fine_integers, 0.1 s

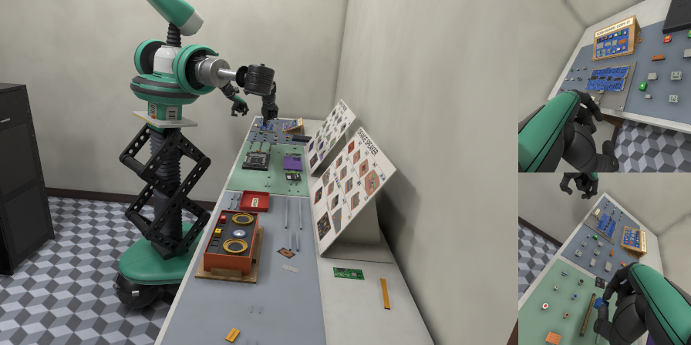R 406 -210 930, 0 0 -100, 77 64 0, 3, tips 18 34 106, 19 58 108, 7 45 62, -10 42 56, -22 42 51. L 491 116 894, 0 0 -100, -100 1 0, 19, tips 17 -23 107, 17 -71 108, 6 -43 74, -10 -40 66, -21 -39 60. Base. Camera -709 -1466 1347, 61 70 -37, 77 -64 5
40595,-21048,93027,-13262,-28431,8,304,1758,3350,10628,1872,5814,10807,672,4494,6234,-1005,4207,5621,-2197,4198,5111,49070,11573,89385,22091,-22307,-34,1934,1658,-2268,10676,1693,-7058,10788,627,-4348,7377,-958,-4018,6581,-2147,-3873,5961,0,0,0

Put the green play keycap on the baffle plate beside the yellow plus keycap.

40572,-21058,93016,-13258,-28422,-5,0,1761,3717,10410,1942,5339,10558,670,4496,6225,-1053,4154,5669,-2161,4204,5123,51688,8623,88240,24373,-19839,-47,1166,1757,-2868,10670,1712,-6682,10809,629,-4348,7387,-959,-4017,6588,-2101,-3875,5910,5,6,1
